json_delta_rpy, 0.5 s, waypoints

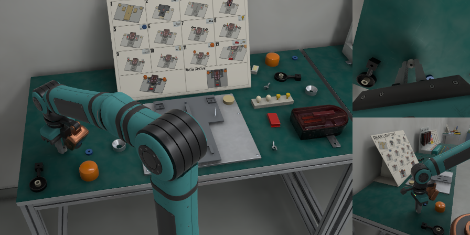R 529 293 25, 1 0 -100, 70 -71 0, 18. Base. Camera -460 141 1035, 71 -17 -68, -23 -97 1

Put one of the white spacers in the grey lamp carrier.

{"arm": {"position": {"x": 12.9, "y": -98.5, "z": 71.0}, "rotation": {"roll": -0.1, "pitch": 0.2, "yaw": -0.2}, "grip": 0.14}}
